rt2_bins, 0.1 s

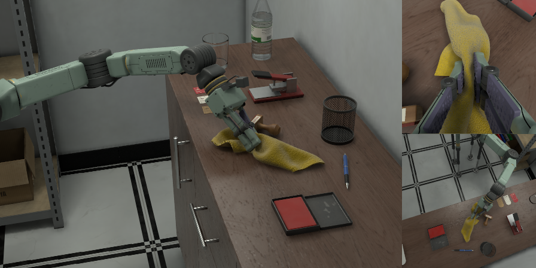R 895 -267 852, 40 -67 -63, -76 -62 18, 12. Camera 514 -1591 1726, 16 83 -53, 98 -21 -4

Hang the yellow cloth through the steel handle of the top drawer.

0 124 127 138 130 125 132 241
